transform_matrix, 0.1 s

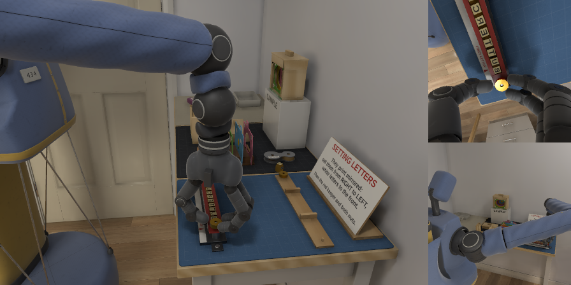R 755 -460 41, 0 0 -100, 98 -18 0, 23, tips 0 -23 158, 15 23 160, -15 22 160. Base. Camera 793 -1012 481, -6 91 -41, 100 7 0
matrix: 0.182 0.983 0.001 0.755 0.983 -0.182 0.002 -0.460 0.002 0.000 -1.000 0.041; gripper: 0.023; thumb: 0.000 -0.023 0.158; index: 0.015 0.023 0.160; middle: -0.015 0.022 0.160
base: 0.000 0.000 0.000

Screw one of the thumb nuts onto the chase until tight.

matrix: -0.242 0.970 0.010 0.756 0.970 0.242 -0.003 -0.462 -0.005 0.009 -1.000 0.041; gripper: 0.024
